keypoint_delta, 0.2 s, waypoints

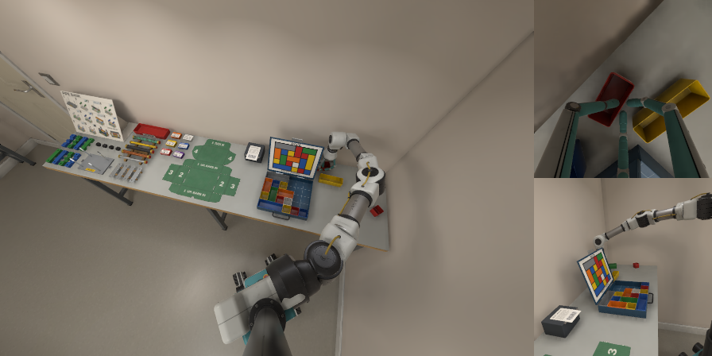R 373 1089 687, 0 100 0, 5 0 -100, 17, tips 0 -15 199, 13 8 199, -13 8 200. Base. Head -25 60. Camera 1980, 0 87 49, 100 1 0

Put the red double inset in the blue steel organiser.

R501500500499500488497500512t500506500i494497500m506496500 B500500500 E502500
